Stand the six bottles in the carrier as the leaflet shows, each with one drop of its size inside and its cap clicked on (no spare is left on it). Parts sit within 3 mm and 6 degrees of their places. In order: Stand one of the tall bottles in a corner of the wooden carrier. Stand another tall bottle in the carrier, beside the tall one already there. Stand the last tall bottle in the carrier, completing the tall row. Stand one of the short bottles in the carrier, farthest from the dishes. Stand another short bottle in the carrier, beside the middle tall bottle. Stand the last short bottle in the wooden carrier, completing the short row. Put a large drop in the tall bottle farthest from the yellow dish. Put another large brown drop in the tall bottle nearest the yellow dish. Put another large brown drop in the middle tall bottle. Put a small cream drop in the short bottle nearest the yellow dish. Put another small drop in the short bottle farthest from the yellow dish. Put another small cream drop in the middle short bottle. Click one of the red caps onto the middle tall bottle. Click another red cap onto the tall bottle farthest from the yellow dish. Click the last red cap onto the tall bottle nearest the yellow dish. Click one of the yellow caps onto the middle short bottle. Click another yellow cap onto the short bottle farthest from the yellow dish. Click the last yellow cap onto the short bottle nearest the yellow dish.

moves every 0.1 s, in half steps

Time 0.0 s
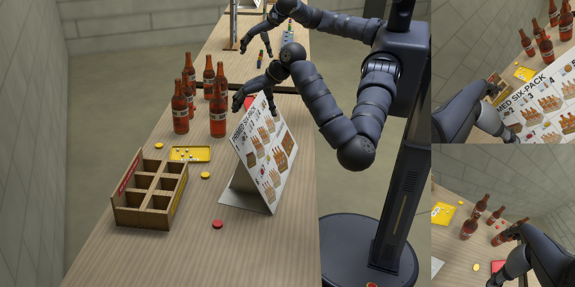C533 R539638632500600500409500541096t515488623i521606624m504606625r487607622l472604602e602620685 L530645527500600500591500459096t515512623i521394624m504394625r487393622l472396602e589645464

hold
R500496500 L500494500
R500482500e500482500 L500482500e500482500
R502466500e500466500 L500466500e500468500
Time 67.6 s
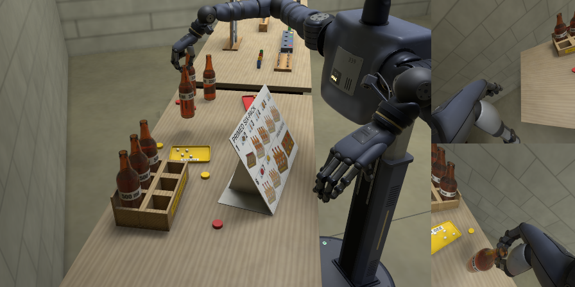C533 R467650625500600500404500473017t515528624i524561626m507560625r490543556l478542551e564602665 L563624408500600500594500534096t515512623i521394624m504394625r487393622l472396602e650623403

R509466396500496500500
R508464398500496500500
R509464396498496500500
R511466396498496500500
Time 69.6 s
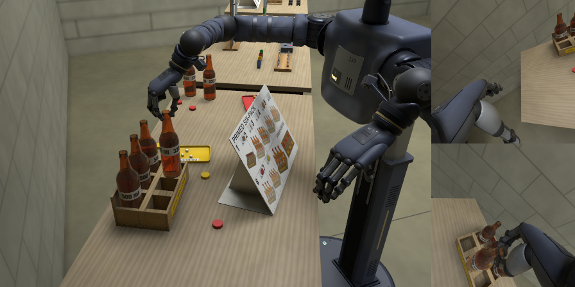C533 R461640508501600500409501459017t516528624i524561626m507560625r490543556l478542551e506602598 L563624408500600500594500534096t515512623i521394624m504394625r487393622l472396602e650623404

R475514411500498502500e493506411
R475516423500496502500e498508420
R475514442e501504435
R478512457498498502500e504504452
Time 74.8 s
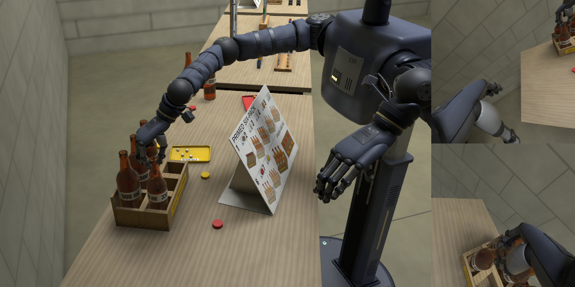C533 R453667489500600500410500457019t516527625i524562626m507560626r490543556l478542551e507615575 L564624408500600500594500534096t515512623i521394624m504394625r487393622l472396602e650623403

R500498500t500498500i500502500m500502500
R500492500t500497500i500503500m500503500
R502484502t500496500i500504500m500504500
R502470509t500490499i500513499m500513499r500498504l500498504
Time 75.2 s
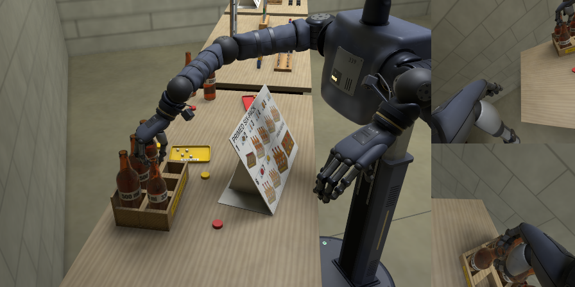C533 R453664490500600500410500457028t516523625i525567626m507565626r490543556l478542551e507614575 L563624408500600500594500534096t515512623i521394624m504394625r487393622l472396602e650623403

R502456521500504500500t500484499i499520499m500520499r500499504l500499503
R503450544500508500500t499478500i499523500m500524500r500498507l501498506
R507454569500512500500i499517500m500518500l500500503
R509458596500518500500t500491500i500508500r500500503l500500503
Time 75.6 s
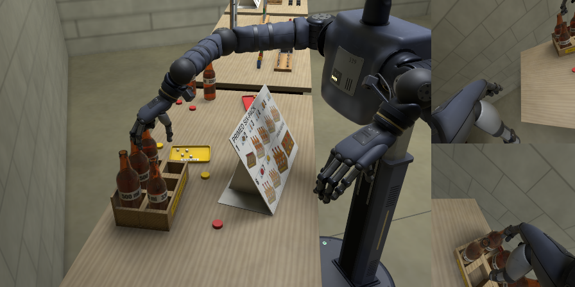C533 R453655499500600500407499462073t515502625i524591626m507590626r490540563l478540556e506610584 L564624408500600500594500534096t515512623i521394624m504394625r487393622l472396602e650623403

R512464613500522498500r500500502l500500502e503476596
R513466619500522498500r500500502
R513468619500522498500r500500502
R511470618502522498500l501500501
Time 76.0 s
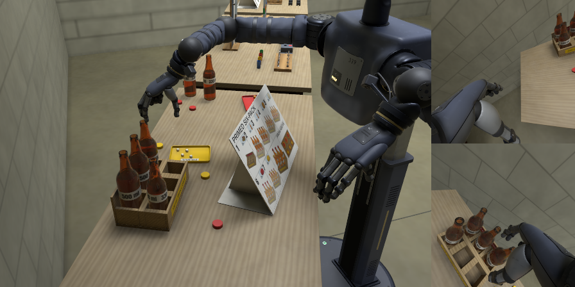C533 R457646528500600499402499481079t515500624i524593626m507593625r490540566l478540558e508606606 L564624408500600500594500534096t515512623i521394624m504394625r487393622l472396602e650623403

R510474620502522498500
R510484622500524498500l500499501e535488589
R508494624500524498500l500499501e541488588
R506500624500522498500
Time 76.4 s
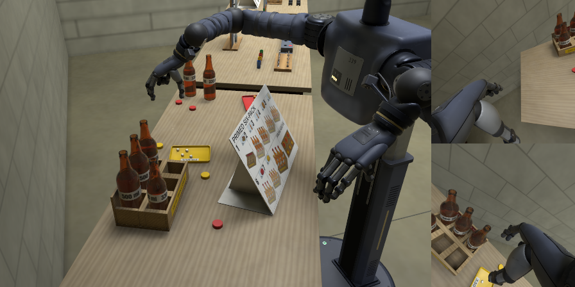C533 R458643555500600499400500498079t515500624i524593626m507593625r490540566l478539560e516604626 L564624408500600500594500534096t515512623i521394624m504394625r487393622l472396602e650623403

R506504624500522498500
R504506623502522500500
R504508623502522500500
R506506622500522498500
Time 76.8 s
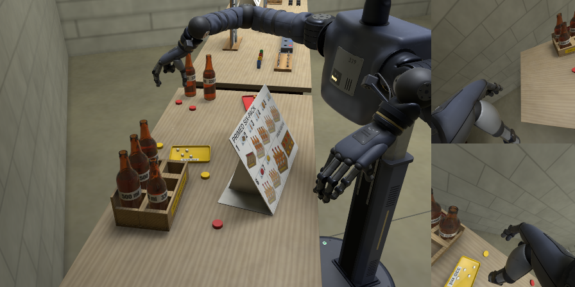C533 R460645582500600500401500515079t515500624i524593626m507593625r490540566l479539560e529605643 L564624408500600500594500534096t515512623i521394624m504394625r487393622l472396602e650623403

R506506622500522498500
R504506623500522500500
R504506623500522500500
R504506623502524500500
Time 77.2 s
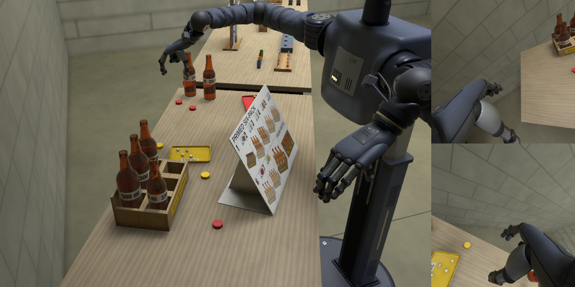C533 R461646610500600500405500532079t515500624i524593626m507593625r490540566l479539560e543605655 L564624408500600500594500534096t515512623i521394624m504394625r487393622l472396602e650623403

R504506621502524500500
R506506622500522500500
R504506623500522500500
R504506623500522500500
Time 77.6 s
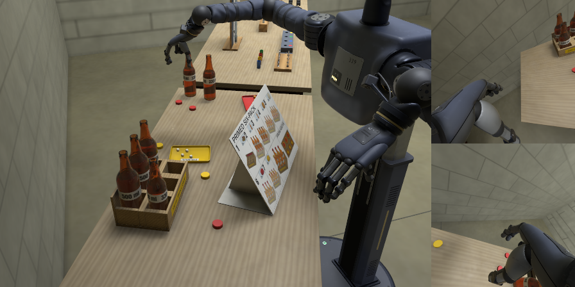C533 R462647637500600500412500548079t515500624i524593626m507593625r490540566l479539560e555603662 L564624408500600500594500534096t515512623i521394624m504394625r487393622l472396602e650623403

R506506624500522500500
R504506623502522500500
R504508621502524500500
R506510622500524500500
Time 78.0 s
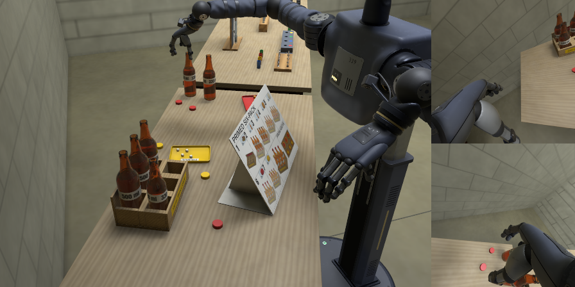C533 R463649661500600500421500561079t515500624i524593626m507593625r490540566l479539560e562602664 L564624408500600500594500534096t515512623i521394624m504394625r487393622l472396602e650623403

R506512622500522500500
R506514622502522500500
R506516622502522500500
R506518620502522500500
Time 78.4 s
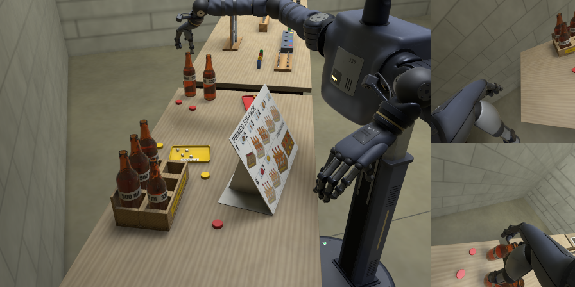C533 R465653692501600499434501575079t515500624i524593626m507593625r490540566l479539560e562602664 L564624408500600500594500534096t515512623i521394624m504394625r487393622l472396602e650623403

R505518617502522500500
R503516607502520502500
R502514590502518502500
R503512564502512500500
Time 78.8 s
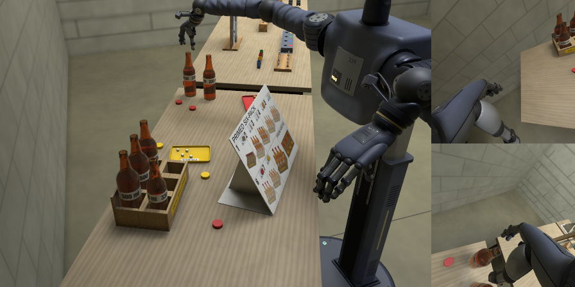C533 R466656715500600499446500584079t515500624i524593626m507593625r490540566l479539560e554604661 L564624408500600500594500534096t515512623i521394624m504394625r487393622l472396602e650623403

R501506537502508500500
R499502514
hold
hold
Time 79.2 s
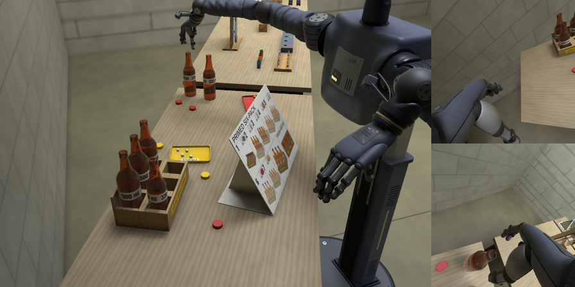C533 R466657718500600500448500585079t515500624i524593626m507593625r490540566l479539560e551605660 L564624408500600500594500534096t515512623i521394624m504394625r487393622l472396602e650623403

hold
hold
hold
R498500500
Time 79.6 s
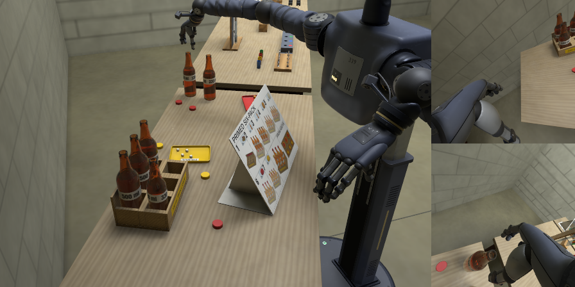C533 R466657718500600500448500585079t515500624i524593626m507593625r490540566l479539560e551605660 L564624408500600500594500534096t515512623i521394624m504394625r487393622l472396602e650623403

R498500500
hold
R500500500
hold
